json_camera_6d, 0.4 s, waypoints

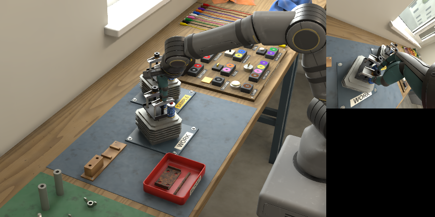R 0 -40 1382, -1 84 55, -20 -54 82, 14, tips 13 20 105, 13 58 105, 6 37 56. Base. Camera 887, 2 -83 -55
{"arm": {"position": [0.000, -0.040, 1.382], "rotation": [-0.979, 0.102, -0.176, -0.203, -0.540, 0.817], "gripper": 0.014, "thumb": [0.013, 0.020, 0.105], "index": [0.013, 0.058, 0.105], "middle": [0.006, 0.037, 0.056]}, "base": [0.000, 0.000, 0.000]}

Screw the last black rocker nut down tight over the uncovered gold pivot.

{"arm": {"position": [0.000, -0.039, 1.382], "rotation": [-0.519, 0.469, -0.715, -0.855, -0.293, 0.428], "gripper": 0.015, "thumb": [0.013, 0.019, 0.105], "index": [0.013, 0.059, 0.105], "middle": [0.005, 0.037, 0.061]}, "base": [0.000, 0.000, 0.000]}
